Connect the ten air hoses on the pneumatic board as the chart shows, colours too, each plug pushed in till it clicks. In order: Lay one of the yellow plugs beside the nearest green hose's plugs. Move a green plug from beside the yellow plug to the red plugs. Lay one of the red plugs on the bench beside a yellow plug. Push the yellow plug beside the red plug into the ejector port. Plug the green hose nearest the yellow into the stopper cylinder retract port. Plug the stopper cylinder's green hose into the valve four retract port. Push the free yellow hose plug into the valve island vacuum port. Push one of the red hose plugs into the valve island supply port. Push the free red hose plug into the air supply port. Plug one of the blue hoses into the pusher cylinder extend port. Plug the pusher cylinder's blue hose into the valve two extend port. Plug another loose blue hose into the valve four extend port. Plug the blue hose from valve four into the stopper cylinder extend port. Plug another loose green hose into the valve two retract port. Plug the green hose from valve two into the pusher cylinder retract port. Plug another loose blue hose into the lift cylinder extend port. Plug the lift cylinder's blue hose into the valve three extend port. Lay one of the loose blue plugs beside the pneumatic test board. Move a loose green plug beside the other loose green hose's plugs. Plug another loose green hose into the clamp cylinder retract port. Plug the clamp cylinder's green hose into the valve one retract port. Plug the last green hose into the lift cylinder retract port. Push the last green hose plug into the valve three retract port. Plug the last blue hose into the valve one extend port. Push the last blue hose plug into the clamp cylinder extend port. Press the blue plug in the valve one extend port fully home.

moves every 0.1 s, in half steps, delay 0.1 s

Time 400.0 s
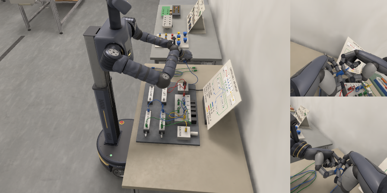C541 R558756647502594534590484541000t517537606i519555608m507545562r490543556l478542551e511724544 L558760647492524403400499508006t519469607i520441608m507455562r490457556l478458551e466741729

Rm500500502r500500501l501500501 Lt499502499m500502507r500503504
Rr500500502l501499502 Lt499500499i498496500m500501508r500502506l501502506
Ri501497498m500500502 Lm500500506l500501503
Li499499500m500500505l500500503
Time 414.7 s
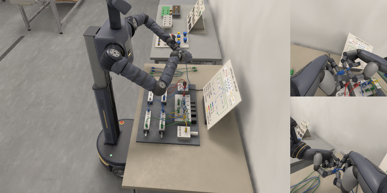C541 R558755646501585552590476537003t518534606i518560607m506543572r490540565l479539559e505733537 L557760647493541409400497506002t517466607i519443608m507455563r489457556l478458551e480711741

Rt500500501i500500501m500500502r500500501l500500501
R500504503t500501500i500499500
R501506504t500501501i500498501
R500506503t500504500i500495500
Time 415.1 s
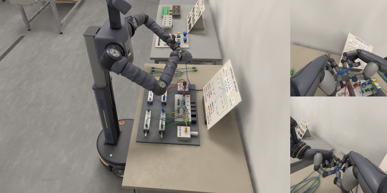C541 R558755646501585552590476537001t517535606i518558608m507543573r490540566l478539559e505732537 L557760647493541409400497506002t518466606i519443608m507455563r490457556l478458551e480711741

hold
R498502501t500499500
Rt500501499i500498499
Rt501505497i501495497m500501498r500500497l501501498
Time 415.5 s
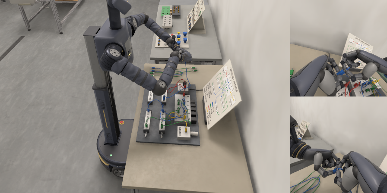C541 R558756646501585552590476537000t517537606i519555608m507543573r490540566l478539559e505732537 L557760648493541409400497506002t517466606i519443608m507455563r490457556l478458551e480711741

Rt501508496i501493496m500500497
Rt501507497m500500497r500500497l501501497
Rm500500497r500500497
Rm500500497l500500498
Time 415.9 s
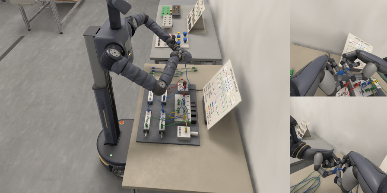C541 R558756646501585552590476537000t517537606i519554607m507543569r490540563l479540557e505732537 L557760647493541409400497506002t517466606i519443608m507455563r490457556l478458551e480711741

Rm500500497r500500497l500500498
Rm500500497l500500498
Rm500500497r500501497l500501498
hold
Rm500501498r500501498l500501498
